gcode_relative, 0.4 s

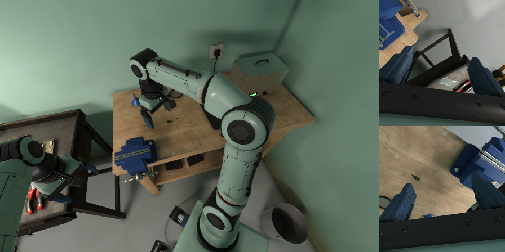R 276 -329 241, 1 -1 -100, 7 100 -1, 94. L 364 -2 192, 0 0 -100, 0 100 0, 94. Camera -8 -63 704, 28 -50 -82, -87 -49 0

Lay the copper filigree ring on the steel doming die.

T1 G91 G1 X-46.5 Y-35.8 Z-40.9 A-1.1 B-2.5 C-14.7 S54.0
